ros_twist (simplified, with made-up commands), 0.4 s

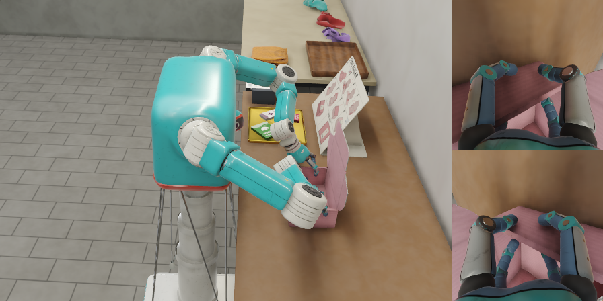R 415 -155 64, 55 1 -83, -60 70 -39, 44, tips 0 -29 124, 29 0 123, 0 29 123, -29 0 124. L 419 78 53, 54 -4 -84, 62 69 37, 43, tips 0 28 123, 29 0 123, 0 -28 123, -29 0 123. Base. Camera 91 -1432 1174, 1 83 -56, 100 1 2

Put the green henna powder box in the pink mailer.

right_twist: {linear: {x: -0.069, y: -0.026, z: 0.122}, angular: {x: -0.01, y: 0.85, z: -0.10}}
right_gripper: {position: 0.044}
right_thumb: {thumb_x: 0.000, thumb_y: 0.000, thumb_z: 0.000}
right_index: {index_x: 0.000, index_y: 0.000, index_z: 0.000}
right_middle: {middle_x: 0.000, middle_y: 0.000, middle_z: 0.000}
right_ring: {ring_x: 0.000, ring_y: 0.000, ring_z: 0.000}
left_twist: {linear: {x: -0.058, y: 0.030, z: 0.131}, angular: {x: 0.04, y: 0.83, z: 0.01}}
left_gripper: {position: 0.043}
left_thumb: {thumb_x: 0.000, thumb_y: 0.000, thumb_z: 0.000}
left_index: {index_x: 0.000, index_y: 0.000, index_z: 0.000}
left_middle: {middle_x: 0.000, middle_y: 0.000, middle_z: 0.000}
left_ring: {ring_x: 0.000, ring_y: 0.000, ring_z: 0.000}
cmd_vel: {linear: {x: 0.000, y: 0.000}, angular: {z: 0.000}}
